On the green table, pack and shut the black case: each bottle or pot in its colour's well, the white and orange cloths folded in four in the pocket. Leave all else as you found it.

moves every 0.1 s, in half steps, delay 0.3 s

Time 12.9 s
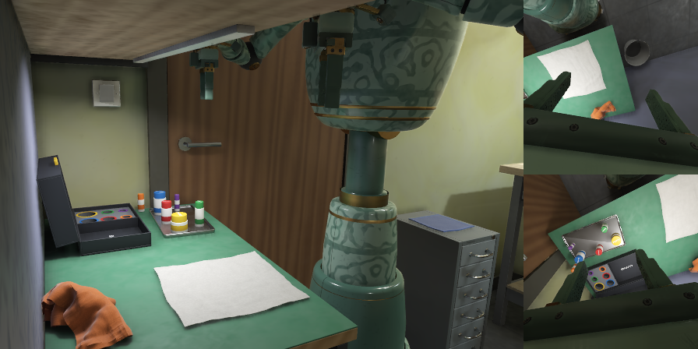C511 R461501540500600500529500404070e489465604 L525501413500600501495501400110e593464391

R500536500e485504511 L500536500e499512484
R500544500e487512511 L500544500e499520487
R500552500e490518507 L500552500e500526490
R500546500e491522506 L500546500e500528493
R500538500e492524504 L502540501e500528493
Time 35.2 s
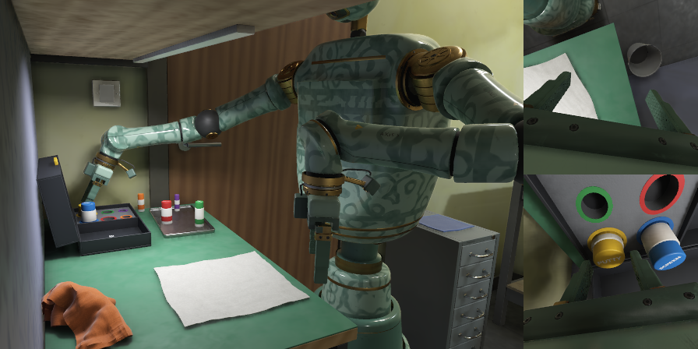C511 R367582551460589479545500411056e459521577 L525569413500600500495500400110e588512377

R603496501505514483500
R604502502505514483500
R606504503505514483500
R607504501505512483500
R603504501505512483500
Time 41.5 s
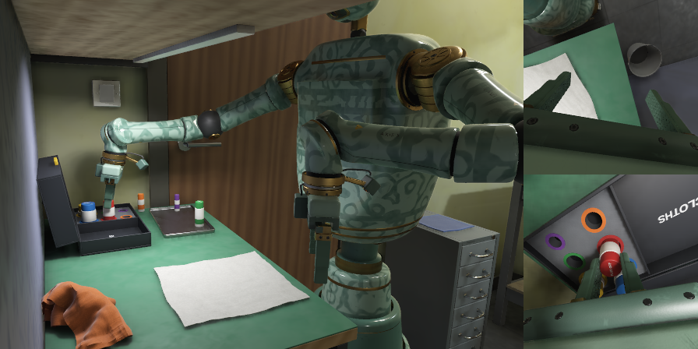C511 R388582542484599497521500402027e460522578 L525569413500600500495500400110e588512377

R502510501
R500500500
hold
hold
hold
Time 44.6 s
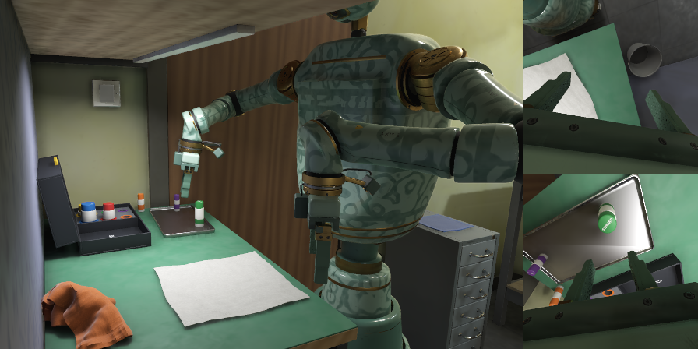C511 R446573546484599497521501402048e478504614 L525569413500600501495500400110e588512377

hold
R500498500
hold
R500506500500500500496
R500520500
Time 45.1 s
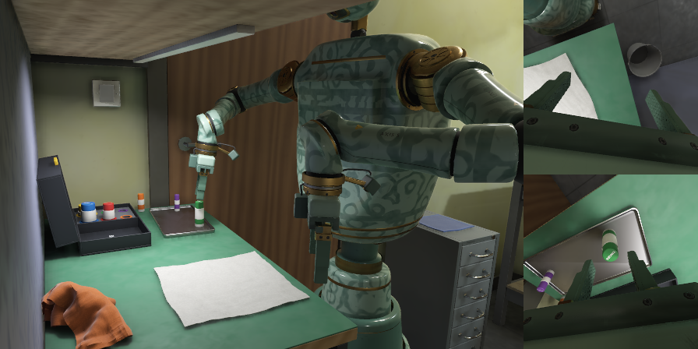C511 R455574546485599497521500402048e479502616 L525569413500600500495500400110e588512377

R501530503500500500496
R501534503
R501528503
hold
hold
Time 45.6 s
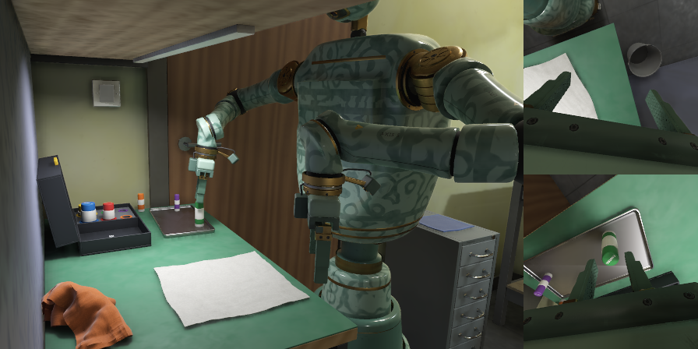C511 R455578546485599497521500402040e479504616 L525569413500600500495500400110e588512377

R500498500500500500478
R500500500
hold
hold
R500500500500500500494
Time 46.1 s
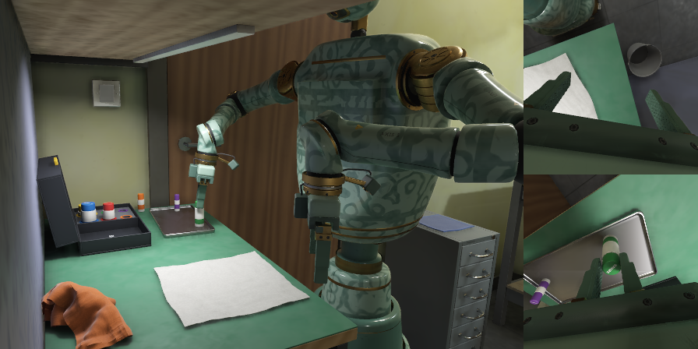C511 R455581547485599497521500402023e479506615 L525569413500600500495500400110e588512377

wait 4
R489492502
R470482505
R444470510
R420462512
R406464515
R399470516
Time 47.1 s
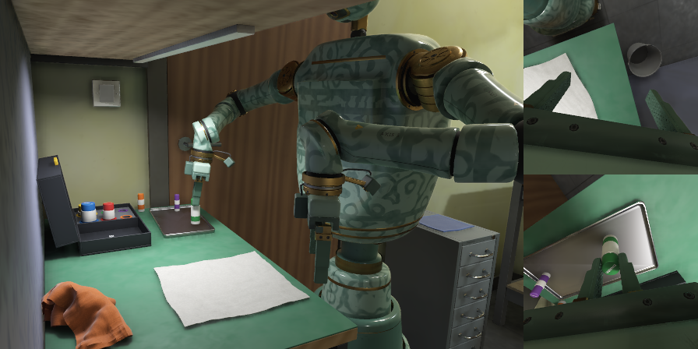C511 R450579547485599497521500402023e479505615 L525569413500600500495500400110e588512377

R395474517499500502500
R393480516
R392486518
R392488518
R397494516
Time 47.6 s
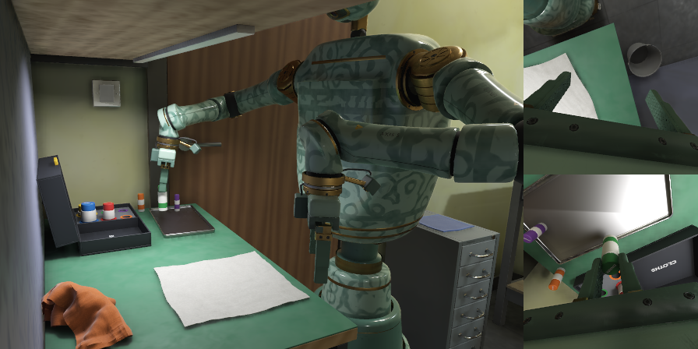C511 R423570552486599496521499402023e475506611 L525569413500600500495500400110e588512377

R400500514
R405510517
R415518514
R434520511
R452516507
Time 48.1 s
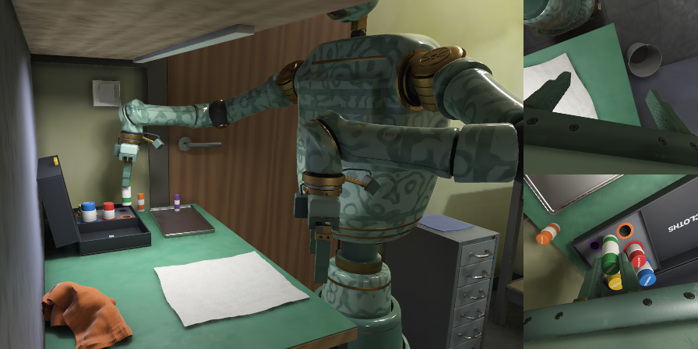C511 R394569556487599496521499402023e465514596 L525569413500600500495500400110e588512377

R474510505503500503500
hold
hold
hold
hold
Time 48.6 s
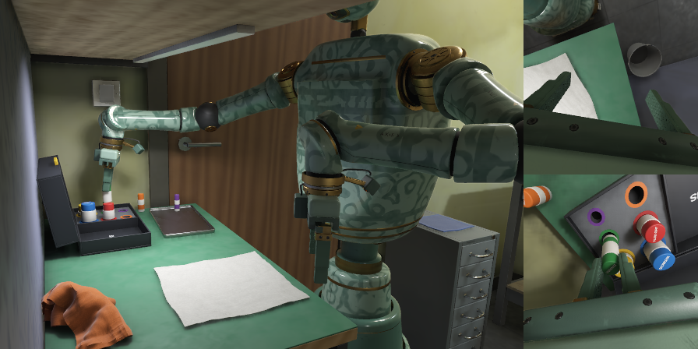C511 R381573558486599497521500402023e458516581 L525569413500600500495500400110e588512377

R500502500
R501504503
R501508503
R502510501
R500510500
R500510500
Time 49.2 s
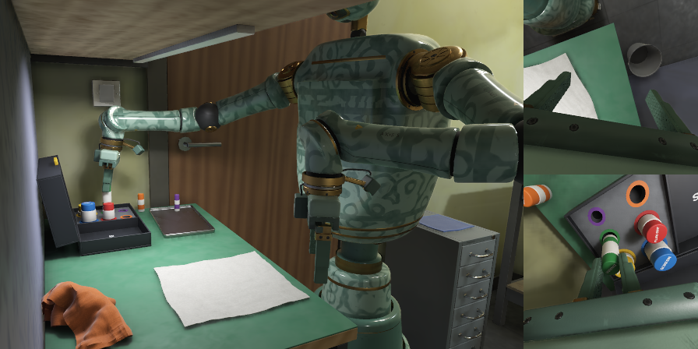C511 R381574558485599497521500402023e458516581 L525569413500600500495500400110e588512377

R502510501
R502512501
R500510500
R500510500
R502510501
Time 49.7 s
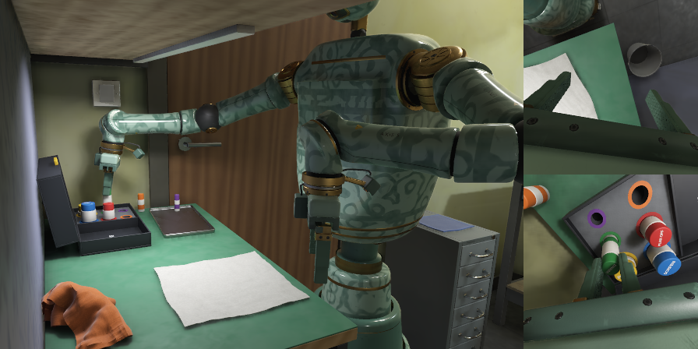C511 R381577559485599497521500402023e458517580 L525569413500600500495500400110e588512377

R502510501
R500510500
R500510500
R500510500
R502510501
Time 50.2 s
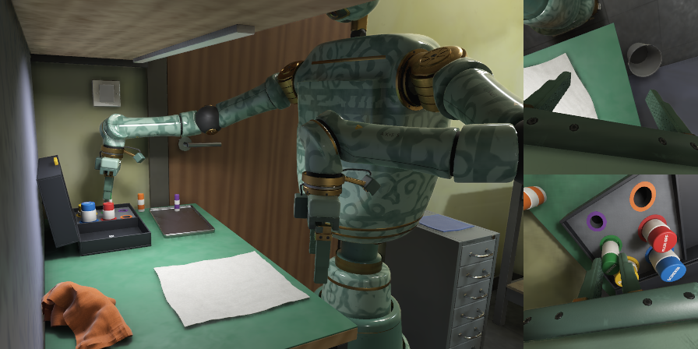C511 R381580559485599497521500402023e459518579 L525569413500600500495500400110e588512377

R500500500
hold
hold
hold
hold
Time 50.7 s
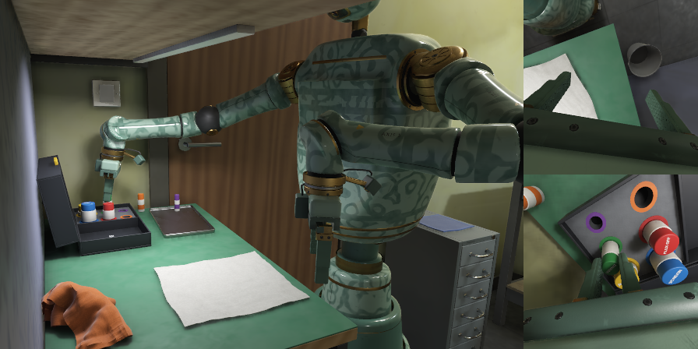C511 R381581558485599497522500402023e459519579 L526569413500600500495500400110e588512377

hold
R502500501500500500513
hold
hold
hold
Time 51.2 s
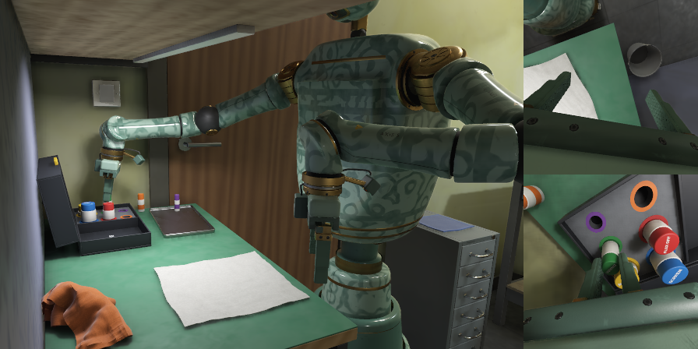C511 R381581558485599497521500402024e459518579 L525569413500600500495500400110e588512377

R500498500
R500496500
R500490500
R501476503
R504464506499504502500
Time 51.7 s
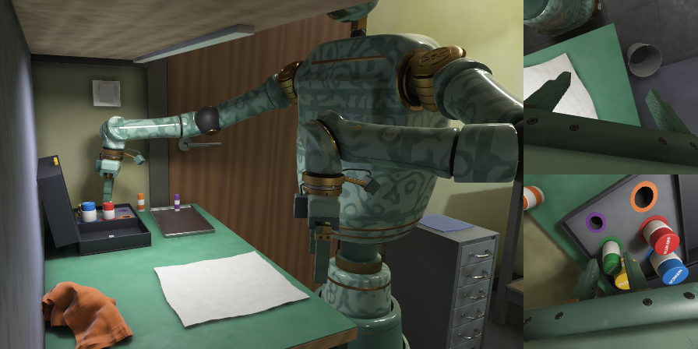C511 R381581558485599497521500402036e459519579 L525569413500600500495500400110e588512377

R511460515500516506500
R518464526501526509503
R521476534502530511500
R523490535501532513500
R524500533501532513500
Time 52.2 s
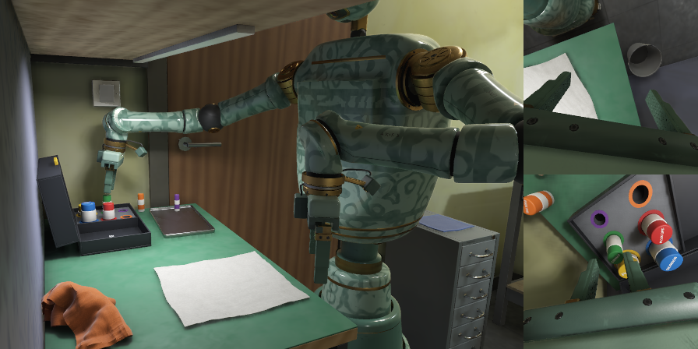C511 R383573561482598499513501401036e460517584 L525569413500600501495501400110e588512377

R523504535502534511503
R523506535502534511500
R525506535501532513500
R528506539501532513500
R527510541502532511500
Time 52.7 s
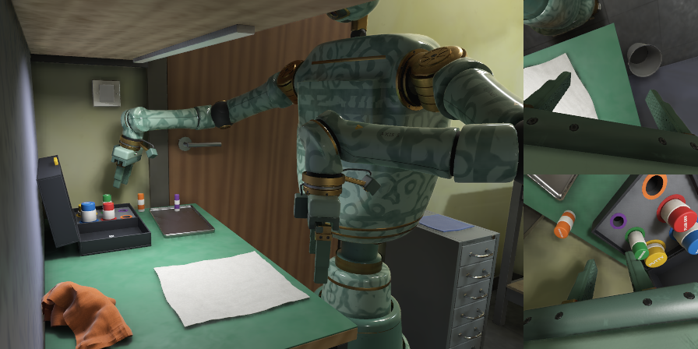C511 R388572570470595508482503402042e468515599 L525569413500600501495501400110e588512377

R527516541502532511500
R528518539502528511503
R524518533502520507500
R518518524500514504500
R510510513
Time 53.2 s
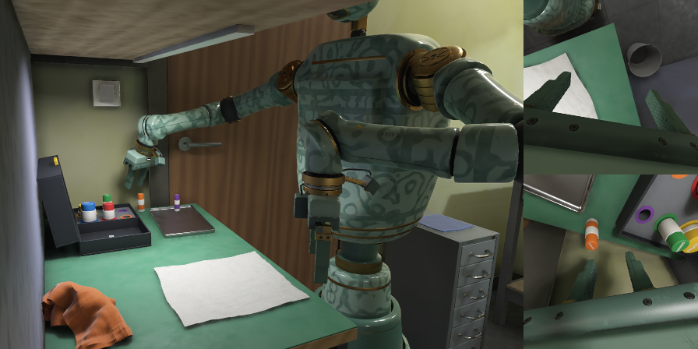C511 R396575581463591520453501412042e474511609 L525569413500600501495501400110e588512377

hold
hold
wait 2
R501514503502500501495
R501530503502500501491
R501534503
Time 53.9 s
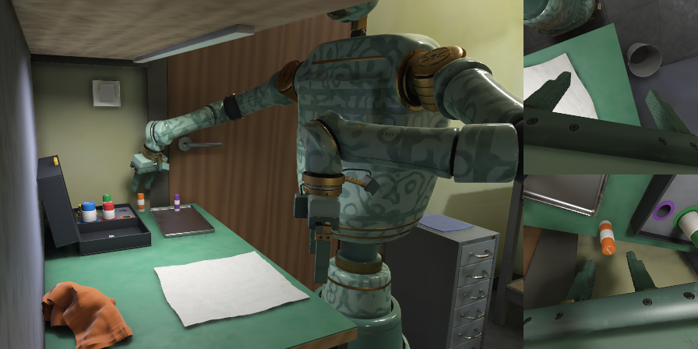C511 R399578585462589524446499416045e477509612 L525569413500600500495500400110e588512377

R501528503
R502516501
hold
R500500500
R500500500500500500478
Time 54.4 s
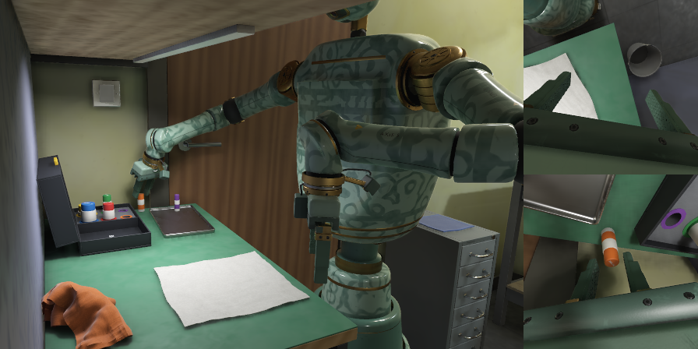C511 R399584586462589524446500416036e477512611 L525569413500600500495500400110e588512377

hold
hold
hold
hold
R502498501500500500494
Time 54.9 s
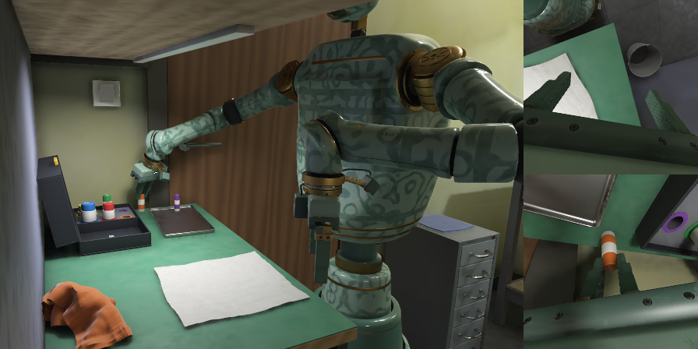C511 R399585586462589524446500416019e477513610 L525569413500600500495500400110e588512377

hold
R500500500
R501498498
R499486491500498500500
R499470480500494500500
R499452463500486500500
R500442451500480500500
R500448444500472500500
R498460444498468499500
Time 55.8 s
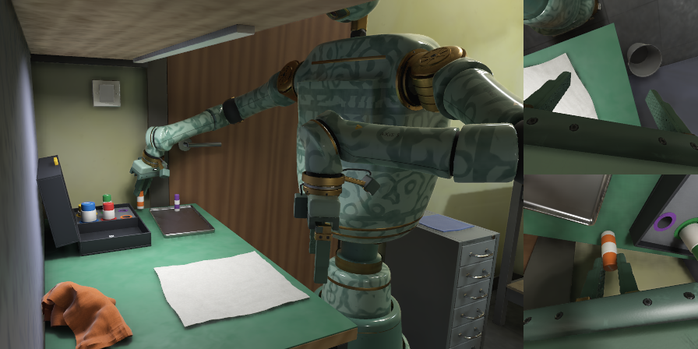C511 R399581582461589523449500414019e476512610 L525569413500600500495500400110e588512377

R500476446498466499500
R498486450500466500500
R499492452499464502500
R500498455499466502500
R500502455500466500500
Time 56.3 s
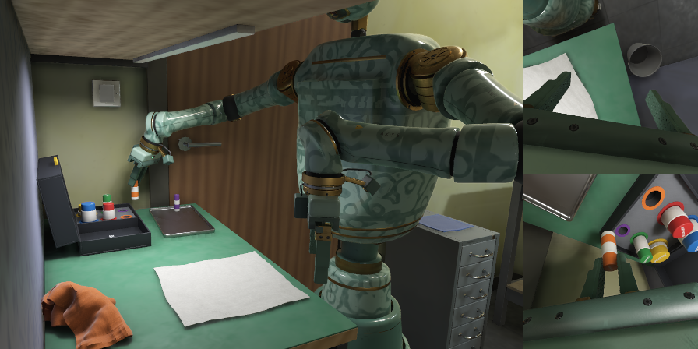C511 R399570567456589511475500403019e475509610 L525569413500600500495500400110e588512377

R501506453500466500500
R501512453500468500500
R502520456500472500500
R500524466500480500500
R501522477500488500500
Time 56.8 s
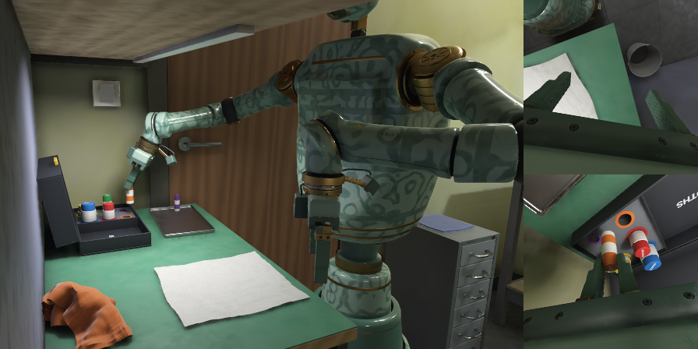C511 R398571555455589497508500400019e474512608 L525569413500600500495500400110e588512377

R501512487
R501504496
R502500501
hold
hold
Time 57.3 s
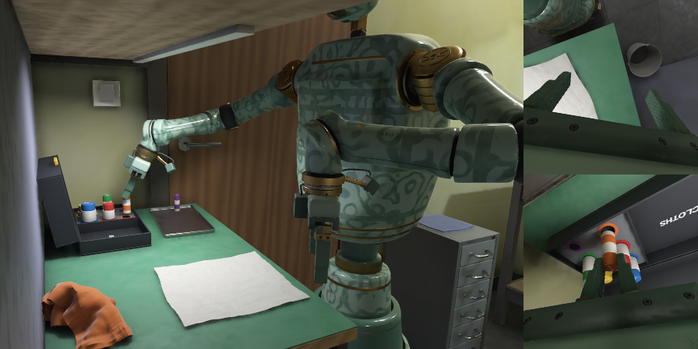C511 R398576548456589491521500402019e473517604 L525569413500600500495500400110e588512377

hold
hold
R501498503
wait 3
R500502500
R499506497
R498508495
R497508497
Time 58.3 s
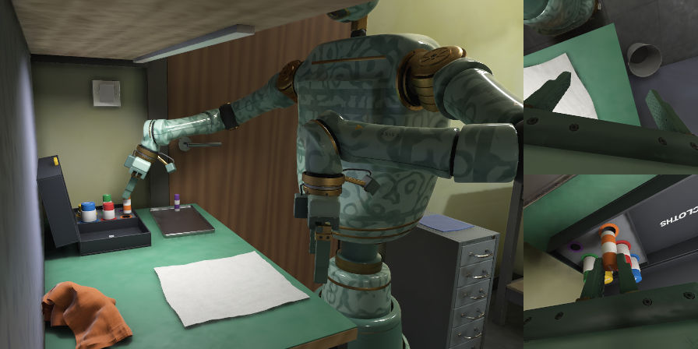C511 R399576548456589491521500402019e473517604 L525569413500600500495500400110e588512377

R501510498
R502512501
R500510500
R500510500
R500510500
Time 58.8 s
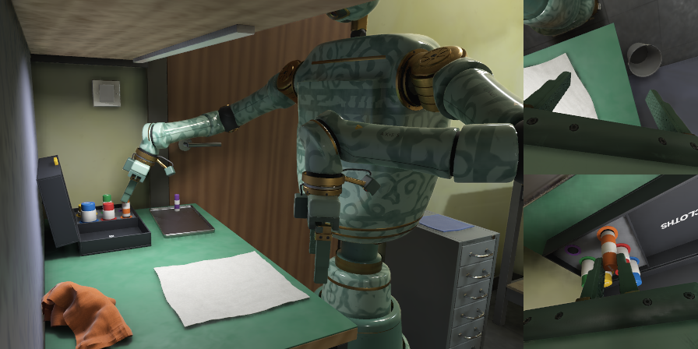C511 R398579547456589491521500402019e472518603 L525569413500600500495500400110e588512377

R500510500
R502510501
R502510501
R500510500
R500510500
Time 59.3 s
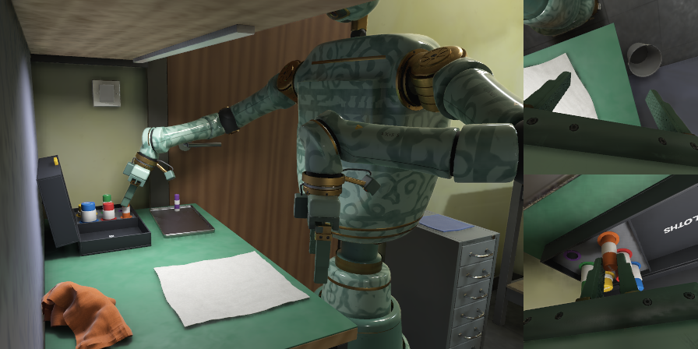C511 R398582547456589491521500402019e473520602 L525569413500600500495500400110e588512377

R500510500
R502510501
R500498500
hold
hold
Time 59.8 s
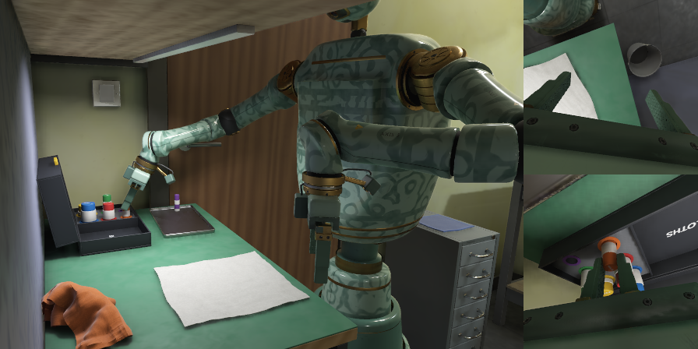C511 R398584547456589491521500402019e473521602 L526569413500600500495500400110e588512377

R502498501
hold
hold
R500500500500500500513
hold
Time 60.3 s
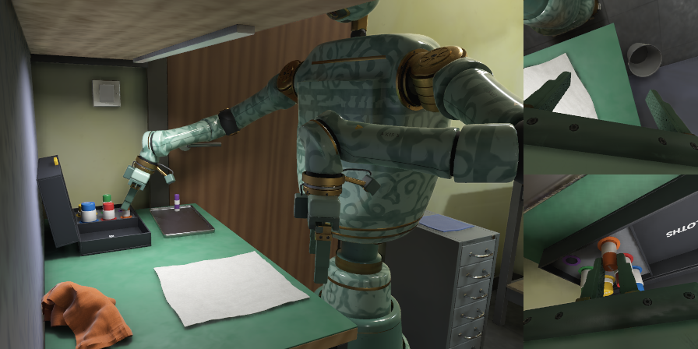C511 R398584547456589491521500402019e473521602 L525569413500600500495500400110e588512377

hold
R502496501
R502492501
R503480503
R507466509499498497500
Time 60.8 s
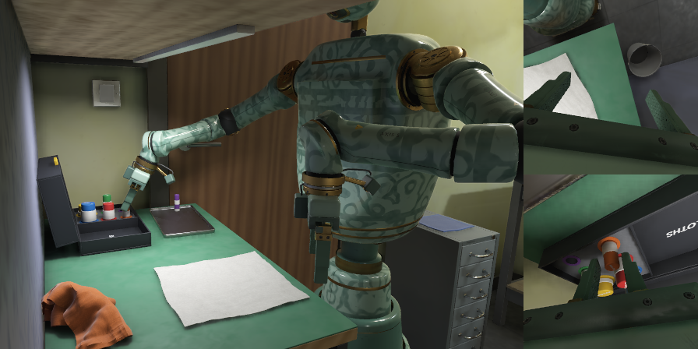C511 R398584547456589491521500402032e473521602 L525569413500600500495500400110e588512377

R528466532501498487500
R550474558504500480504
R563486576506500474500
R570496583507500471506
R574502585506500468500
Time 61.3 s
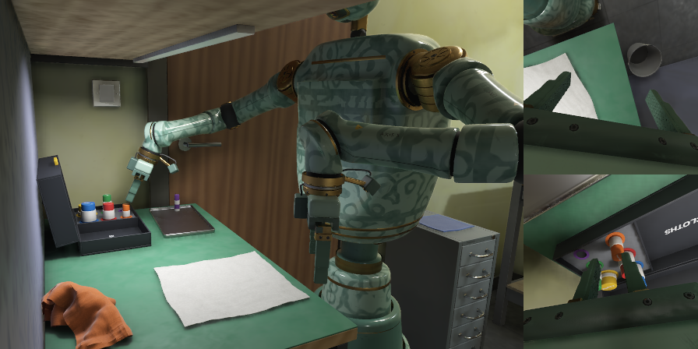C511 R402578552461592491521499402032e474516606 L525569413500600501495501400110e588512377

R573504587506500468500
R569504583507500471500
R563504574506500474500
R547508555504500480500
R529512535503500486503
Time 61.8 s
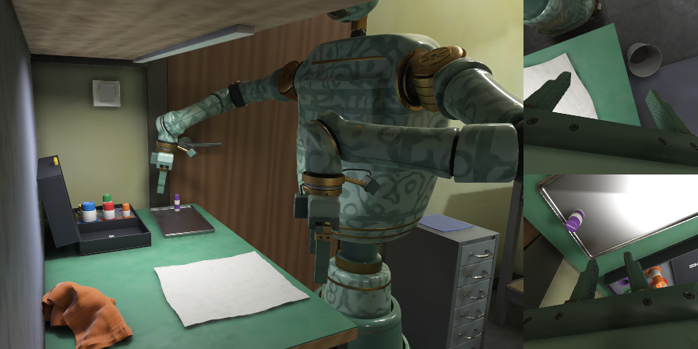C511 R421577574487599497521500402038e480497618 L525569413500600501495501400110e588512377

R513508516
hold
hold
hold
R500500500
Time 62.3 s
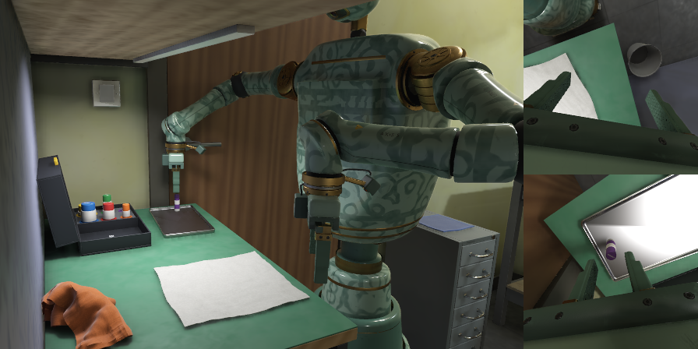C511 R430579585499600499521499402041e483488620 L525569413500600500495500400110e588512377

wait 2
R502516501500500500495
R502530501500500500491
R502534501
R503530499
R502518501
hold
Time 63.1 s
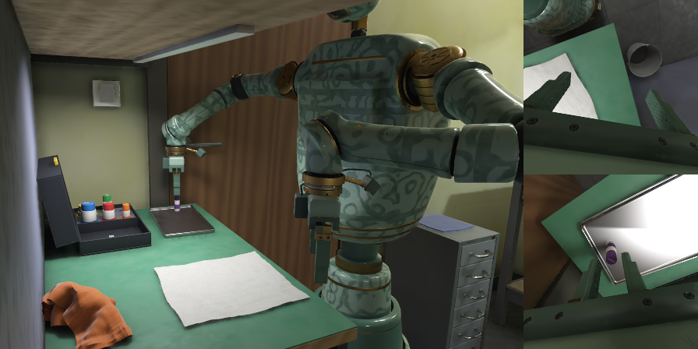C511 R430582585500600499521499402032e482491620 L525569413500600500495500400110e588512377

hold
R500498500500500500478
hold
hold
hold
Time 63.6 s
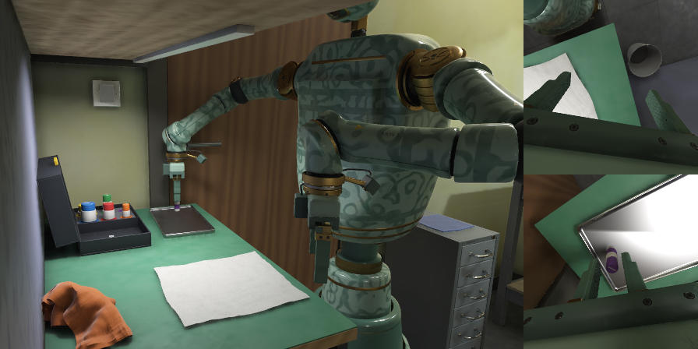C511 R430587585500600499521499402032e482494619 L525569413500600500495500400110e588512377

hold
R501500498500500500495
R500500500500500500504
hold
R502496501
R502482501
R498466499
R491444494
R479430488
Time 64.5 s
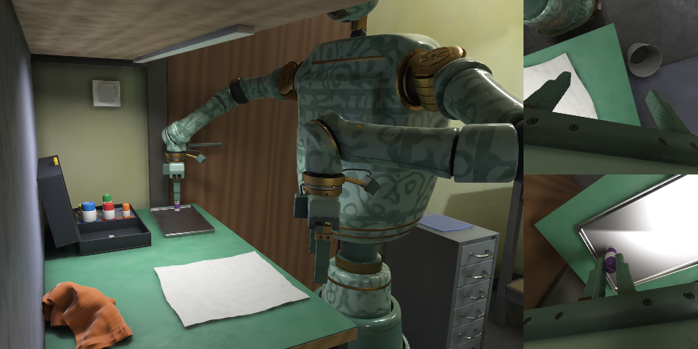C511 R430586585500600499521499402015e482494619 L525569413500600500495500400110e588512377

R452446475
R427474461
R415492454
R409498452
R412500450
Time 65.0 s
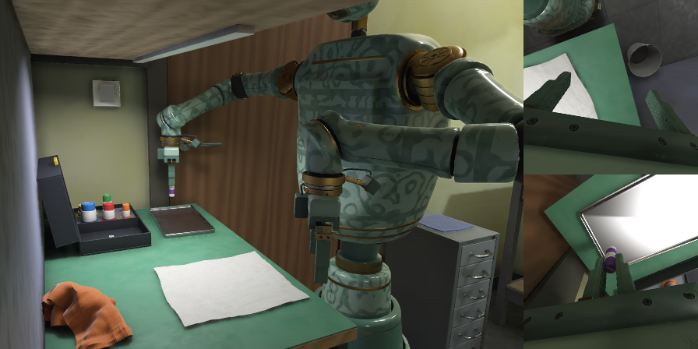C511 R425573582500600499521499402015e481492619 L526569413500600500495500400110e588512377

R415500449
R419510453
R432520460
R460528476
R484530492
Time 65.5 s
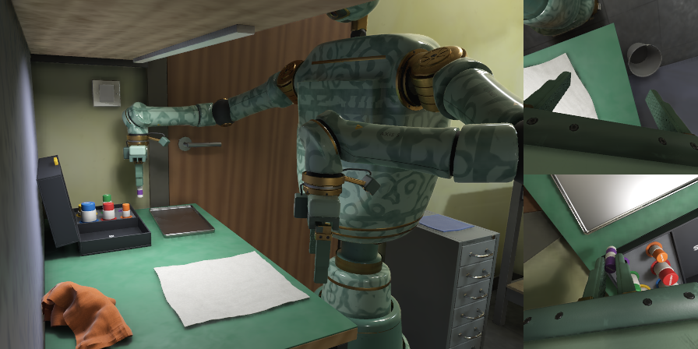C511 R401572569501600499521499402015e467514599 L525569413500600500495500400110e588512377

R496520500
hold
hold
hold
R502500501
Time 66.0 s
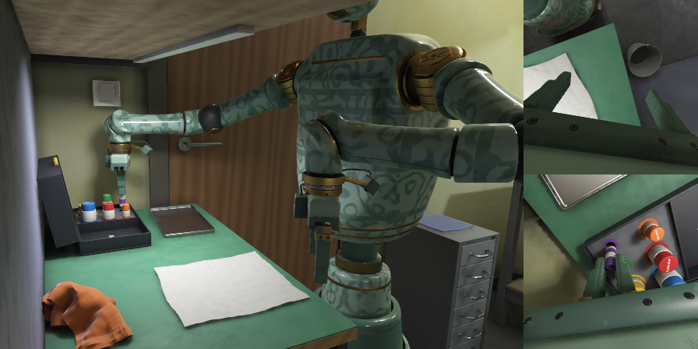C511 R391578564500600499521499402015e460518584 L525569413500600500495500400110e588512377

R502504501
R504508501
R504510501
R502510501
R500510500
R500510500
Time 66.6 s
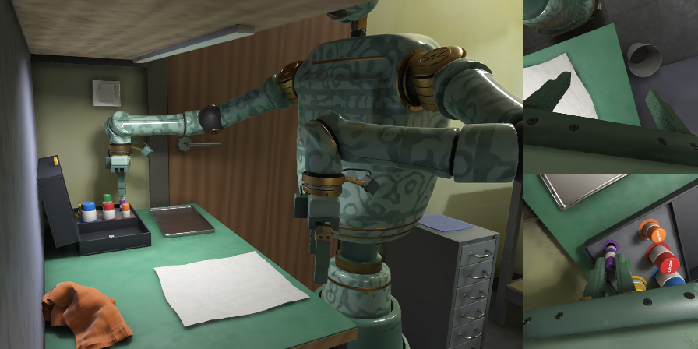C511 R391579564500600499521499402015e461518584 L525569413500600500495500400110e588512377

R500510500
R502510501
R502510501
R500510500
R500510500
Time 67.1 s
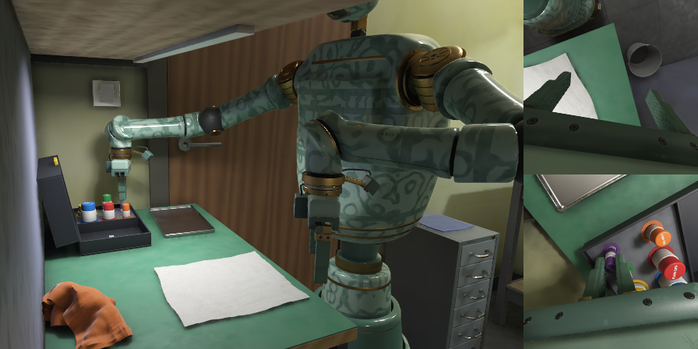C511 R391582564500600499521499402015e461519584 L525569413500600500495500400110e588512377

R500510500
R502510501
R502510501
R502510501
R500510500
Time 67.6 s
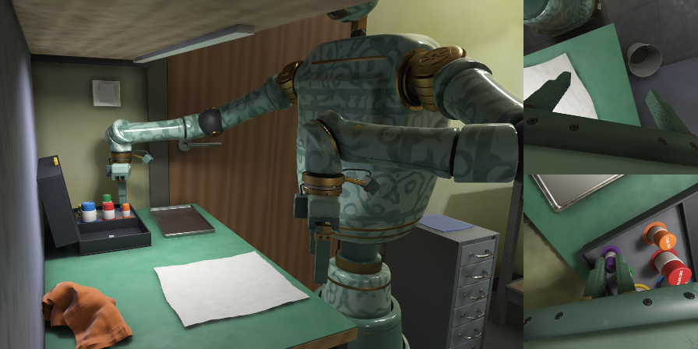C511 R391585564500600499521499402015e461520582 L525569413500600500495500400110e588512377

R500512500
R500500500
hold
hold
hold
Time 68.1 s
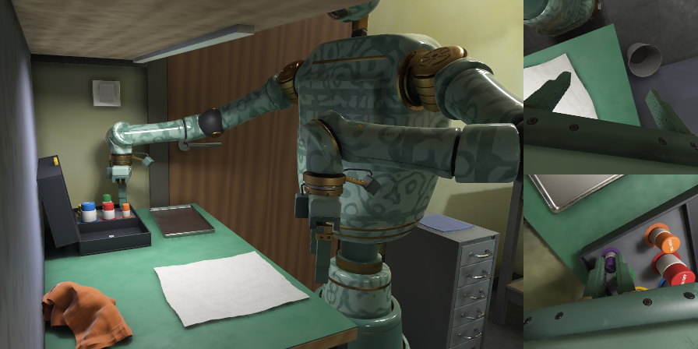C511 R392587564500600499521499402015e461521582 L526569413500600500495500400110e588512377

hold
hold
R500500500500500500512 L482500502500506500500
L460500504500514500494
R501498498 L440504505500522500500
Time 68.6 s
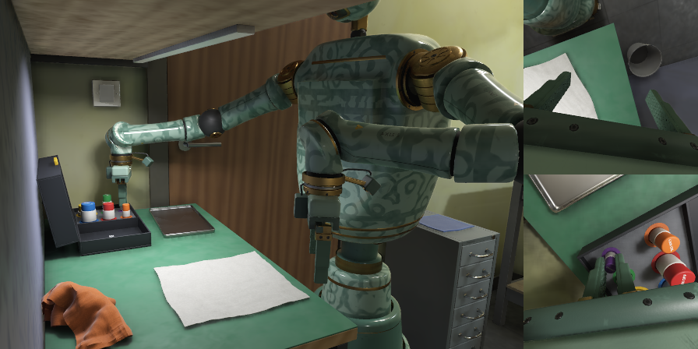C511 R392587564500600499521499402014e461521582 L525569413500600500495500400110e588512377

R500492500 L429508506501530498489
R502476501500498500500 L431512507501536498500
R504460495500496500500 L435516507502538501488
R513448477500488500500 L442518505501538503500
R526446456498476499503 L445520504500538500486
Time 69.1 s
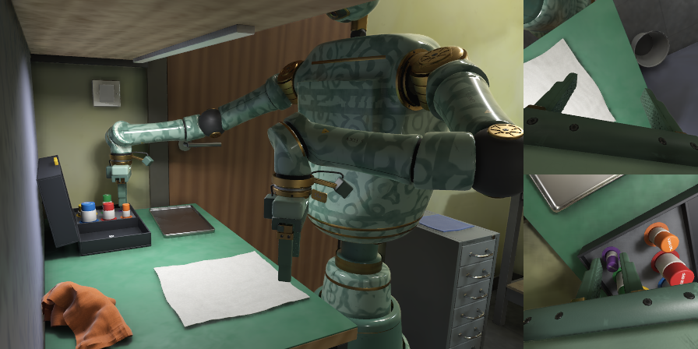C511 R392585564500600499521500402026e461521582 L511570414501600501475501403093e577516379

R533466442499468497500 L449522504500538500500
R537488433501464498500 L450524506500538500488
R540498430501462498500 L448526506500536500500
R540498432499462497500 L447526505501536503490
R540498430499460497500 L442528505501538503500
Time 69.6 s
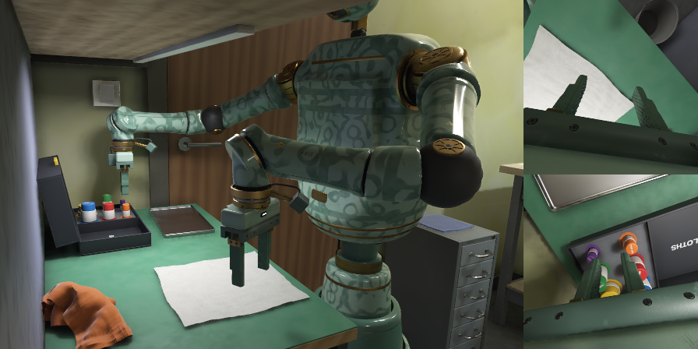C511 R397574553500600499540499408029e462518586 L496576416503600502442503419055e562522385

R540500432498462499503 L436532505500538500495
R538500429498462499500 L429534505500536500500
R538500431499462497500 L429534506499530502500
R538498431499462497500 L442528505499522502500
R540498430500462500500 L460520504499514502500
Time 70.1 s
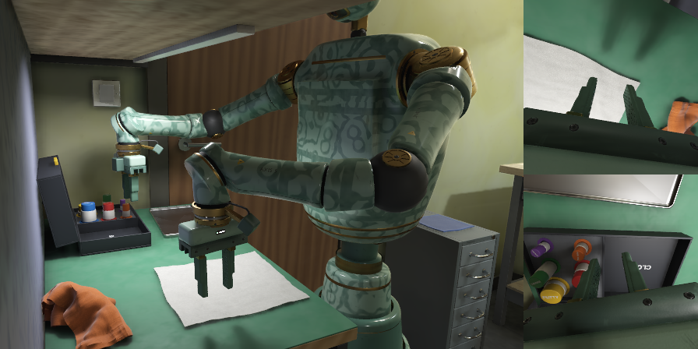C511 R408574534501600499570499429032e462522583 L479584417504600502417505444040e549526395

R540498430500462500500 L480510501499506502500
R540498432499462497503 L496502500499502502500
R540498432499462497500
R540500432500462500500 L501500498
R538498429500462500500
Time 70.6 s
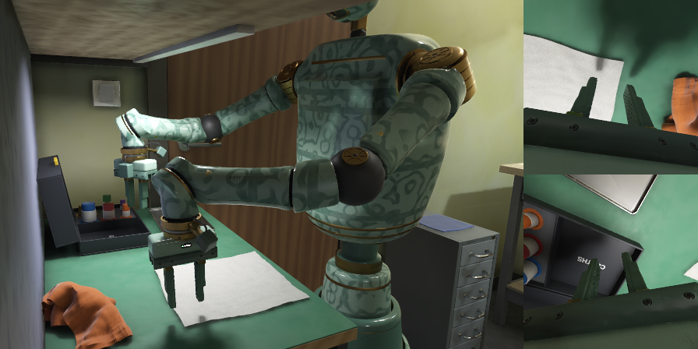C511 R418574515502600500591498459032e460525574 L468590418504600502410505457040e537527406

R538498431498462499503e501514447
R540498432498462499500
R540500432500464500500
R540504432500464500500
R540510432501462498500
